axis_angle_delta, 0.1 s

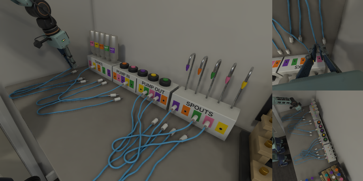R 525 312 939, 36 8 -93, -21 98 0, 12. Base. Camera 220 -419 1227, 65 56 -52, 68 -74 6

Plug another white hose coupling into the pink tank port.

position: 3.7 0.6 1.1; rotation: 0.00 0.00 -1.00 7.0; gripper: 0.0
